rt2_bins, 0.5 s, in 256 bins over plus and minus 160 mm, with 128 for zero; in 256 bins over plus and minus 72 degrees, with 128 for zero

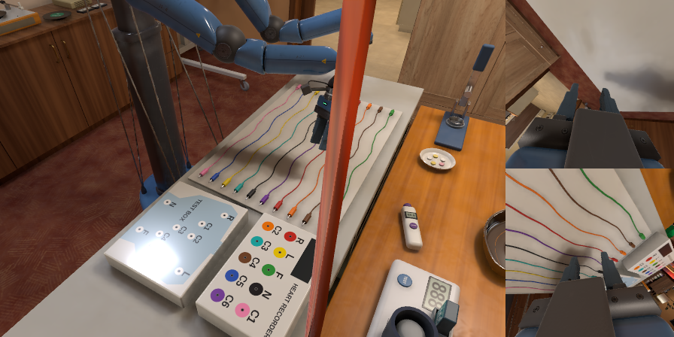R 663 -111 106, -6 -41 -91, 74 -63 24, 42. L 560 506 107, -7 48 -88, -72 -63 -29, 42. Base. Camera 904 -853 677, -40 64 -66, 85 52 -1

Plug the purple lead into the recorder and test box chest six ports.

0 106 41 100 103 151 163 141 157 39 104 145 158 92 140 128 128 128
